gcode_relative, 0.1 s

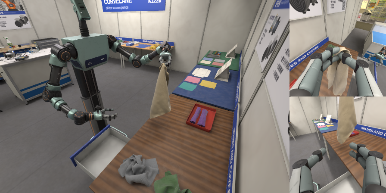R 451 -192 1076, 46 87 -21, 89 -46 0, 59, tips 0 -39 146, 12 37 147, -12 38 146. L 699 152 1391, 42 -84 -34, -89 -45 2, 0, tips 0 7 145, 12 -2 146, -12 -3 145. Base. Camera 1075 -698 1716, -46 70 -55, 84 54 -2

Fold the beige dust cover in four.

T1 G91 G1 X0.0 Y0.0 Z0.0 A0.0 B0.0 C0.0 S59.3
T2 G91 G1 X0.3 Y2.8 Z-0.6 A-1.2 B-0.8 C-1.7 S0.0
